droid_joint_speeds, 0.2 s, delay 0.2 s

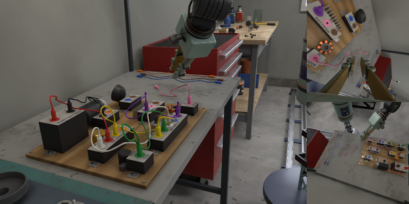R joints -22 51 111 -61 52 71, 730 32 140, 10 -71 -70, 6 -70 71, 22. Torso joints 260. Base. Camera 1008 1030 397, -17 -92 -34, -98 20 -5

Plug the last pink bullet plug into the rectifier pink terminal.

[0.10, 0.07, 0.02, -0.18, 0.05, -0.82, 0.87, 0.000, 0.000, 0.000, 0.00]
